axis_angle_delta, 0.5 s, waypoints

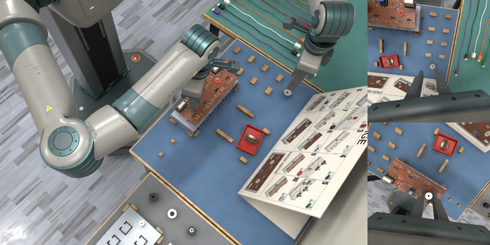R 521 -61 96, 0 0 -100, 40 -91 0, 23. L 707 169 118, 0 0 -100, -26 96 0, 35. Base. Camera 767 -410 920, -25 31 -92, 76 65 0

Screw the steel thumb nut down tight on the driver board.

right position: 0.0 -0.1 0.0; rotation: 0.00 -0.01 -1.00 70.5; gripper: 0.0
left position: 0.0 0.0 0.0
base: 0.0 0.0 0.0
